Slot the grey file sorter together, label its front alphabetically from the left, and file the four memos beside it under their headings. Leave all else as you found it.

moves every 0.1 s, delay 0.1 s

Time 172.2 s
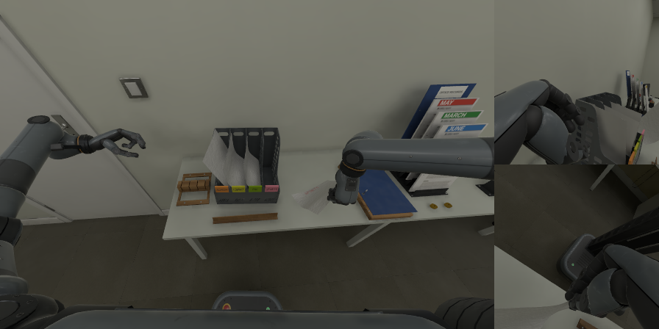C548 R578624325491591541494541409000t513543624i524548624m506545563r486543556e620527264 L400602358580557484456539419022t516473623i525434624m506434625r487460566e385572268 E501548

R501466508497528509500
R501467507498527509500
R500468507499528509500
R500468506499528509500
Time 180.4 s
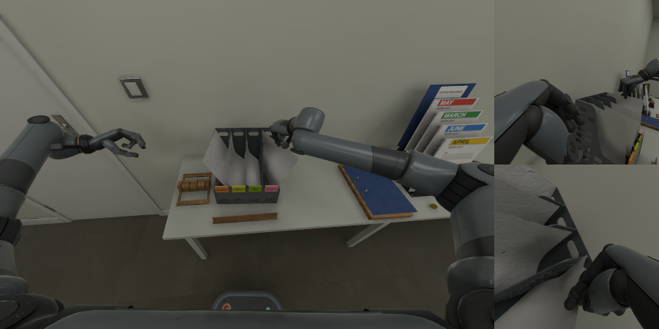C548 R534612381511597523441488580000t510553620i522534618m506547563r486543556e606564287 L400602358580557484456539419022t516473623i525434624m506434625r487460566e385572268 E501548

Re490536493
Re487536493
Rt509519491i499489492m500498501r500500501e487530494
Rt504500499i501508503m500499503r500499504
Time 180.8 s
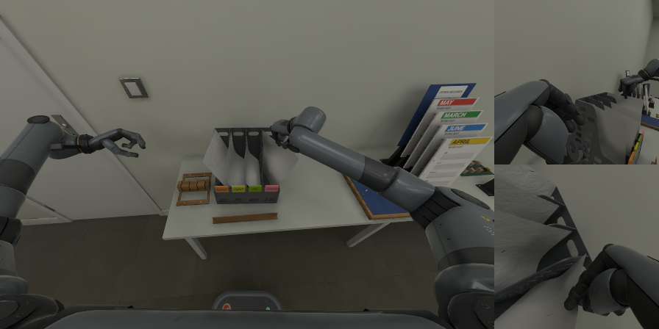C548 R534612381511597523440488579000t510553620i522534617m506547563r486543556e602580284 L400602358580557484456539419022t516473623i525434624m506434625r487460566e385572268 E501548

R500499500t505476504i503534509m500497506r500500507
Rt504470504i503538508m500497510r500498508
R500499499t506462504i504540505r500498507
R500498499t508460503i504539502m500500505r500499504
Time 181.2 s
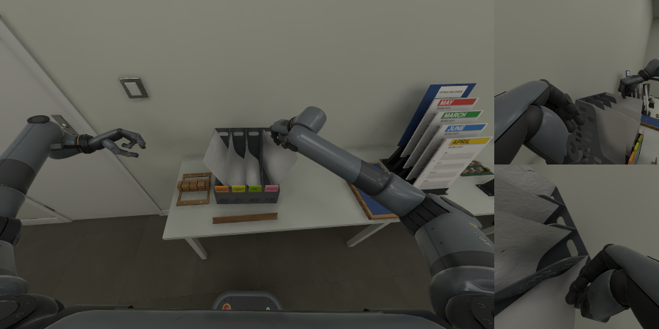C548 R534612381511597523440488579000t511545619i524548621m506544569r487541563e600583283 L400602358580557484456539419022t516473623i525434624m506434625r487460566e385572268 E501548

R499490498t503485500i501512499m500500503
R497475495t500499500i500499500
R500464491
R506460486t499504500
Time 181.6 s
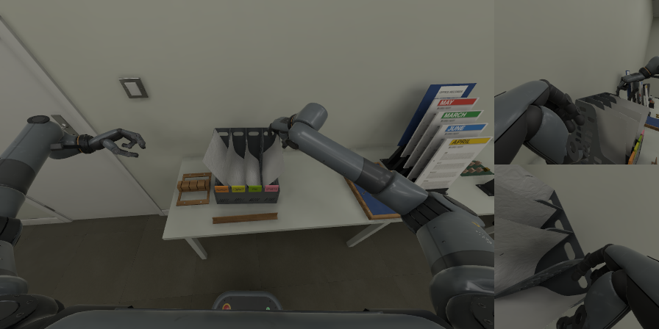C548 R534607380511597524440487579034t518512623i527581624m506544575r487540567e601582283 L400602358580557484456539419022t516473623i525434624m506434625r487460566e385572268 E501548

R515462480i500498500
R528469473
R536475468
R538481463500501501500
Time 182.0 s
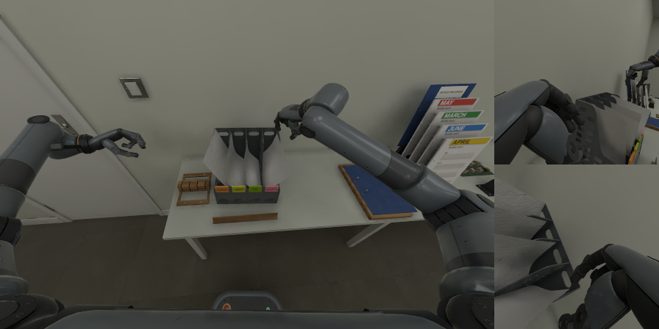C548 R540592372511596524440487579028t517516623i526577625m506544575r487540567e609576279 L401602358580557484456539419022t516473623i525434624m506434625r487460566e385572268 E501548

R536487458
R533492454
R531496453
R529500453e520484441
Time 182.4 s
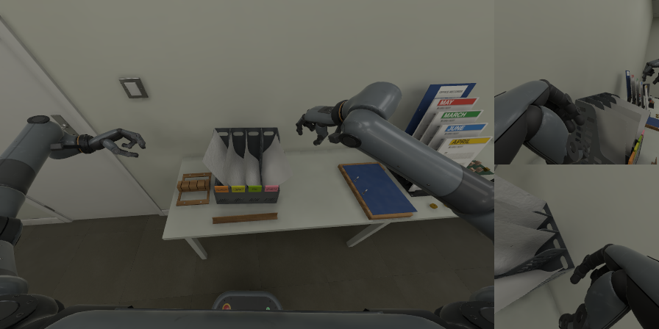C548 R555585354511596525441486580028t517516623i526577625m506544575r487540567e622569260 L400602358580557484456539419022t516473623i525434624m506434625r487460566e385572268 E501548

R524501458e510498450
R517501471e503506466
R512501482
R513501487499501499500e504484477
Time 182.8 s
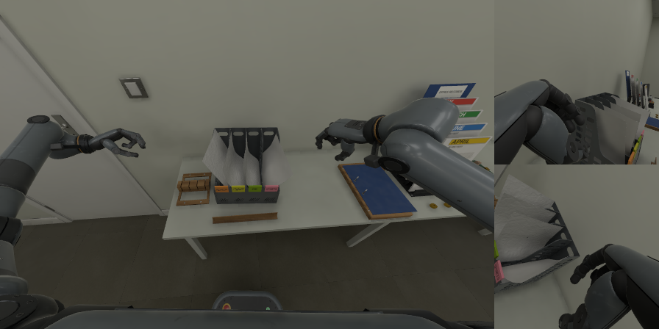C548 R565585338511596525441486579028t517516623i526577625m506544575r487540567e628567240 L400601358580557484456539419022t516473623i525434624m506434625r487460566e385572269 E501548

R512501488e508443471
R510500488500501499500e504431472 Le500501500
R504499489500500500500e498442479
R499500494e496460490
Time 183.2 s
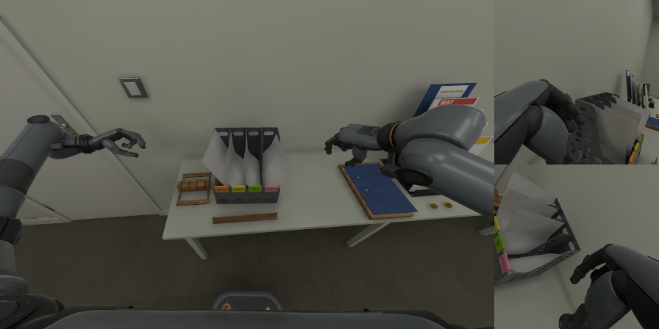C548 R569585332512596524442487580028t517516623i526577625m506544575r487540567e630550227 L400601358580557484456539419022t516473623i525434624m506434625r487460566e385572268 E501548

R497501499499499500500e498480498
R499501501e499494501
hold
hold
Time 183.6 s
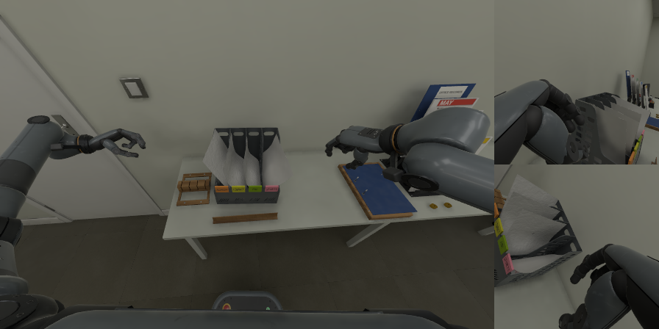C548 R569586330511597523441488580028t517516623i526577625m506544575r487540567e629539225 L400602358580557484456539419022t516473623i525434624m506434625r487460566e385572268 E501548

hold
hold
hold
hold
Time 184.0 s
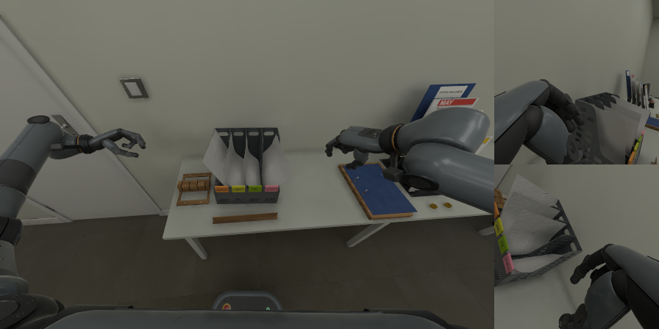C548 R569586330511597523441488580028t517516623i526577625m506544575r487540567e629539226 L400602358580557484456539419022t516473623i525434624m506434625r487460566e385572268 E501548

hold
hold
hold
hold
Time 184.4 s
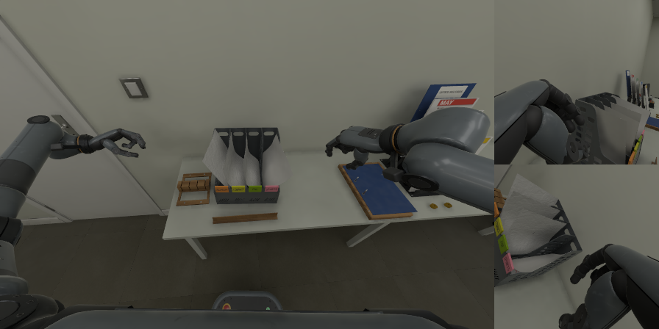C548 R569586330511597523441488580028t517516623i526577625m506544575r487540567e629539225 L400602358580557484456539419022t516473623i525434624m506434625r487460566e385572268 E501548

hold
hold
hold
hold
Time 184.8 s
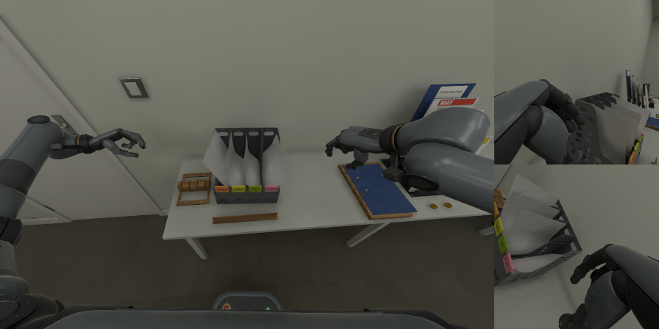C548 R569586330511597523441488580028t517516623i526577625m506544575r487540567e629540225 L400602358580557484456539419022t516473623i525434624m506434625r487460566e385572268 E501548

done
